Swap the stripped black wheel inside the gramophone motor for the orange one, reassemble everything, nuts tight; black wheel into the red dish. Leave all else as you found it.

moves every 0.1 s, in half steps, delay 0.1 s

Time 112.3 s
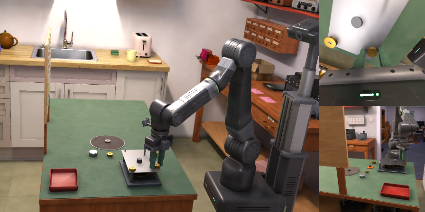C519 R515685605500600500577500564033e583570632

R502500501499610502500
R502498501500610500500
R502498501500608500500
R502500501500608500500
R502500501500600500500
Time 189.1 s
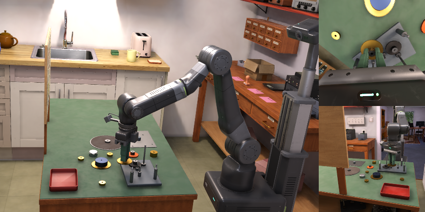C519 R481686613501600500531500595016e561579629

R455556482500478503500
R483550493499490502500
R496536499499496502500
R502522501500500500516
R502508501500500500500
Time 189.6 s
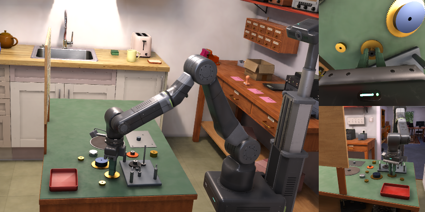C519 R472699609500600500516500599016e548588623

R503502500
hold
hold
hold
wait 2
R502480501
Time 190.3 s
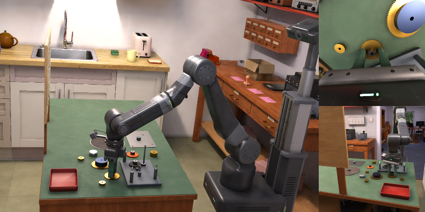C519 R472700609500600500516500599032e547588623

R505460504
R517452514500492500500
R530452526500484500500
R548458545500474500500
R565468559500466500500
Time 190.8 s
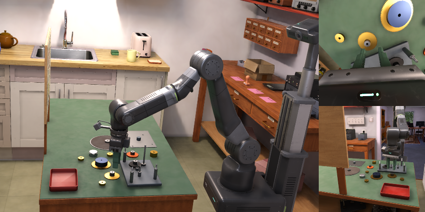C519 R477690613500600500508500600032e553583626

R571480565500462500500
R568490559500464500500
R551504545500474500500
R532512528501484498500
R515510513
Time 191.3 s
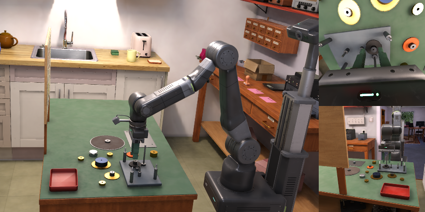C519 R493687628500600499478501597032e568575635

R505502504500498500500
hold
hold
R503510500
R503520500
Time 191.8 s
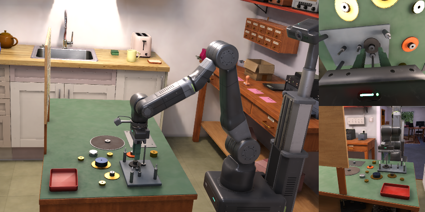C519 R494688629500600500475500597032e568574636

R500524500
R500524500
R502520501
R503512500
R503506500
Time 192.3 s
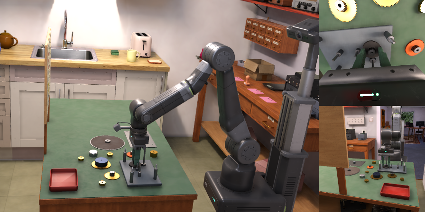C519 R494695629500600500476500597032e565576635

hold
hold
R502498501500500500468
hold
hold
hold
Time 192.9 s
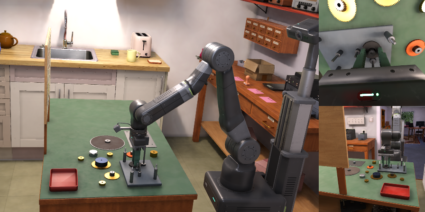C519 R494695629500600500476500597020e564576635

hold
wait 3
R503484500
R503468500
R502460501
R498458499
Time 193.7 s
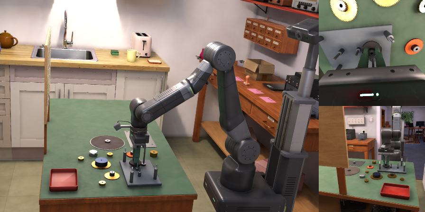C519 R494692629500600500476500597016e566575635

R485456492
R468456482
R443466468
R422476456
R413488450
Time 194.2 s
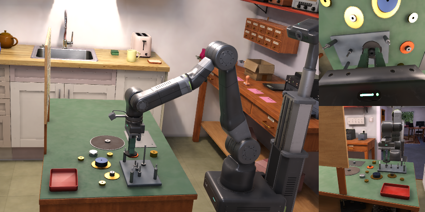C519 R486681624500600500475500597016e566576635

R412496449
R413502450
R412506452
R412510452
R413512450
